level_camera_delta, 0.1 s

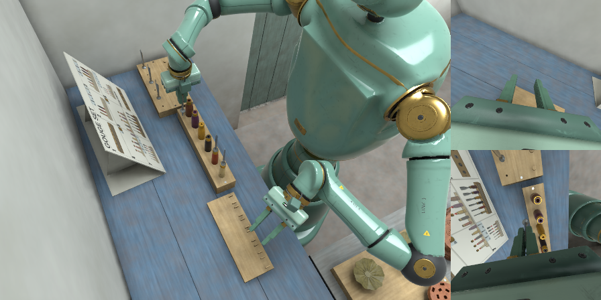R -89 851 716, -1 100 -1, 90 1 44, 4. L 142 849 272, -61 60 -52, -65 -1 76, 36. Base. Camera 1814, 5 85 52, 100 -6 0

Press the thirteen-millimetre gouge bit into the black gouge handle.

R533482461500500499496 L500500500 B500500500
